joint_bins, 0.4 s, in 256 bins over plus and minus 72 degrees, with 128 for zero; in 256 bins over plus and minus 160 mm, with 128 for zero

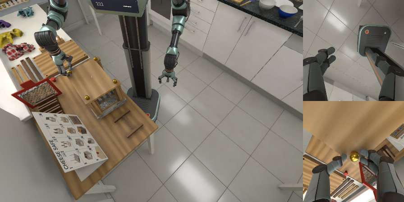R joints -22 39 131 36 -100 20, 296 -326 1039, 0 0 -100, 100 9 0, 31, tips 0 -25 145, 12 23 146, -12 24 146. L joints -48 12 108 9 -60 94, 114 289 829, 0 0 -100, 1 -100 0, 90, tips 0 54 145, 12 -53 147, -12 -53 147. Torso joints 932. Base. Camera 816 324 1734, -50 -12 -86, -20 98 -2

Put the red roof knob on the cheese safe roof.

129 137 133 137 127 136 65 128 128 128 128 128 128 128 128 128 128 128 128 128 128 128 182 128 128 128 128 128 128 128 128 128 128 128 128 128
